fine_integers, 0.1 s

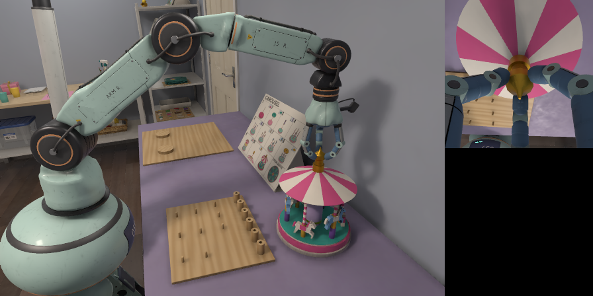R 615 -141 267, 0 0 -100, -46 -89 0, 23, tips 0 -19 146, 19 8 146, -15 11 146. Base. Camera 198 -738 616, 22 88 -42, 96 -27 -5
61546,-14102,26661,-30500,7448,12,2297,0,-1912,14602,1864,838,14570,-1534,1104,14550,0,0,0

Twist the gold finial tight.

61626,-14164,26661,-30258,8376,11,793,0,-269,13822,-406,-67,13371,97,-471,13363,0,3,1
